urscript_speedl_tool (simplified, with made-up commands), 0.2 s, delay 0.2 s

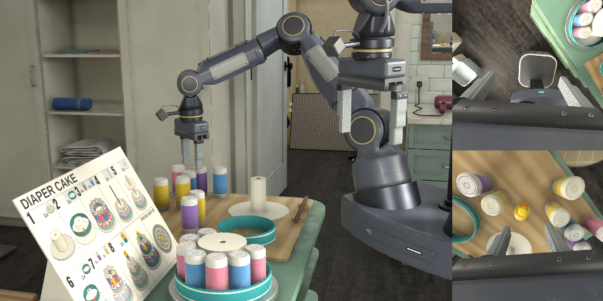R -103 412 1608, 0 100 0, -56 0 83, 59. L 234 200 969, 0 100 0, -50 0 87, 110. Base. Camera 576, 0 23 97, 100 2 0

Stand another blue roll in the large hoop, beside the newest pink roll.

right: speedl(in_tool([-0.070, 0.202, 0.011, 0.03, -0.01, 0.40]), a=5)
right: rq_move(118)
left: speedl(in_tool([0.000, 0.000, 0.000, 0.00, 0.00, 0.00]), a=5)
left: rq_move(0)
set_base([0.000, 0.000, 0.00])
